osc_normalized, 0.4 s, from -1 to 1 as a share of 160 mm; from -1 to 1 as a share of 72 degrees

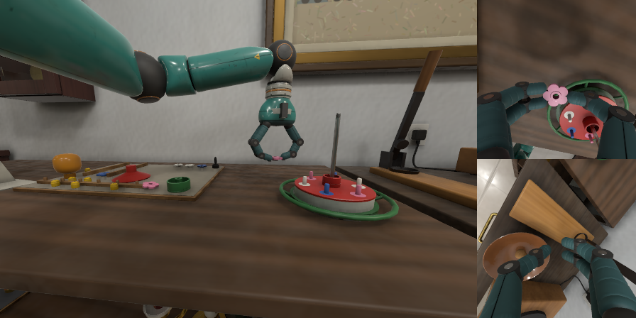R 694 -243 160, 25 31 -92, 37 85 39, 15, tips 0 -17 145, 12 16 147, -12 16 147. L 556 174 71, -1 0 -100, 65 -76 -1, 27, tips 0 23 129, 12 -21 130, -12 -21 130. Base. Head 31 10. Camera 172 48 143, 84 51 -17, 52 -85 0

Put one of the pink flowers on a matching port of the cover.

[0.000, 0.000, 0.000, 0.000, 0.000, 0.000, 0.76, 0.000, 0.000, 0.000, 0.000, 0.000, 0.000, 0.000, 0.000, 0.000, 0.076, -0.400, -0.058, 0.000, 0.002, 0.042, 0.61, 0.000, 0.000, 0.000, 0.000, 0.000, 0.000, 0.000, 0.000, 0.000, 0.000, 0.000, 0.000, 0.000, 0.000]
